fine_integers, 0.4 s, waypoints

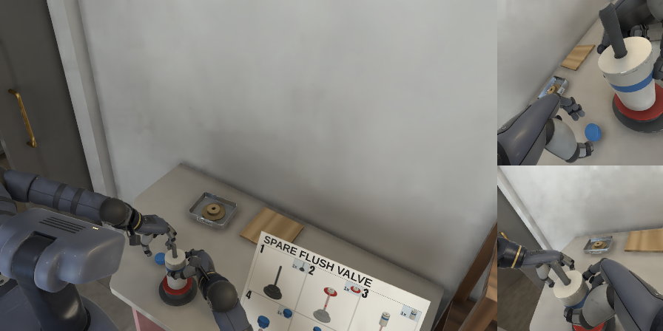R 414 84 114, -20 83 -53, 97 24 0, 32, tips 20 14 124, 14 78 125, 6 45 63, -10 43 56, -22 41 51. L 458 201 64, 0 0 -100, -91 42 0, 46, tips 15 -17 125, 23 -77 125, 6 -78 125, -10 -40 66, -22 -39 60. Base. Camera -128 -455 1078, 67 41 -63, 55 -84 4
41427,8413,11430,-13782,-17509,-7661,3230,1976,1422,12445,1437,7830,12545,616,4473,6300,-1013,4322,5593,-2180,4136,5072,45756,20078,6443,16965,-26400,1,4567,1494,-1653,12494,2343,-7688,12510,641,-7752,12484,-996,-4006,6633,-2158,-3892,5982,0,0,0

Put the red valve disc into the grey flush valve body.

41382,8394,11451,-13791,-17510,-7647,1704,1925,3325,12146,1657,5885,12221,617,4481,6301,-1025,4348,5577,-2140,4137,5069,45714,20078,6034,16970,-26404,7,4550,1510,-1725,12425,2373,-7672,12525,639,-7753,12467,-987,-4001,6585,-2114,-3901,5945,1,-6,0
